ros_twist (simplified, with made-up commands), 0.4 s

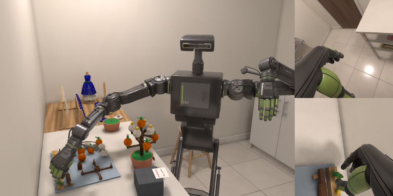R 674 -503 53, 9 -33 -94, 100 5 8, 13, tips 15 27 124, 15 66 125, 7 44 74, -10 41 66, -21 39 59. L 318 324 329, 0 0 -100, -100 0 0, 96, tips 15 12 123, 21 -106 124, 4 -106 125, -13 -107 122, -28 -104 102. Base. Camera 1459 177 721, -91 -31 -29, -32 95 -1

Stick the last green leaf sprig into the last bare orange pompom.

right_twist: {linear: {x: 0.005, y: -0.004, z: -0.030}, angular: {x: 0.00, y: 0.00, z: 0.00}}
right_gripper: {position: 0.005}
right_thumb: {thumb_x: 0.000, thumb_y: 0.008, thumb_z: 0.000}
right_index: {index_x: 0.003, index_y: -0.014, index_z: 0.000}
right_middle: {middle_x: 0.000, middle_y: 0.000, middle_z: 0.000}
right_ring: {ring_x: 0.000, ring_y: 0.000, ring_z: 0.000}
right_little: {little_x: 0.000, little_y: 0.000, little_z: 0.000}
left_twist: {linear: {x: 0.000, y: 0.000, z: 0.000}, angular: {x: 0.00, y: 0.00, z: 0.00}}
left_gripper: {position: 0.096}
left_thumb: {thumb_x: 0.000, thumb_y: 0.000, thumb_z: 0.000}
left_index: {index_x: 0.000, index_y: 0.000, index_z: 0.000}
left_middle: {middle_x: 0.000, middle_y: 0.000, middle_z: 0.000}
left_ring: {ring_x: 0.000, ring_y: 0.000, ring_z: 0.000}
left_little: {little_x: 0.000, little_y: 0.000, little_z: 0.000}
cmd_vel: {linear: {x: 0.000, y: 0.000}, angular: {z: 0.000}}
